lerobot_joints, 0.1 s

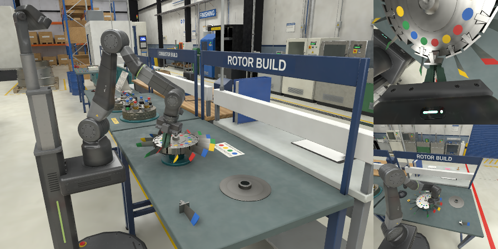R joints 33 28 96 4 71 101, 341 -248 136, -17 18 -97, 67 -70 -25, 5. Torso joints 472. Base. Camera -49 -1368 593, 39 87 -29, 91 -42 -3
{"j1.pos": 33.5, "j2.pos": 27.5, "j3.pos": 96.0, "j4.pos": 3.5, "j5.pos": 70.6, "j6.pos": 101.5, "grip.pos": 5, "t1.pos": 472.1, "forward.pos": 0.0, "left.pos": 0.0, "turn_left.pos": 0.0}

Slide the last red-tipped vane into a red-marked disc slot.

{"j1.pos": 33.4, "j2.pos": 27.9, "j3.pos": 96.7, "j4.pos": 3.3, "j5.pos": 69.3, "j6.pos": 101.6, "grip.pos": 0, "t1.pos": 472.1, "forward.pos": 0.0, "left.pos": 0.1, "turn_left.pos": 0.0}
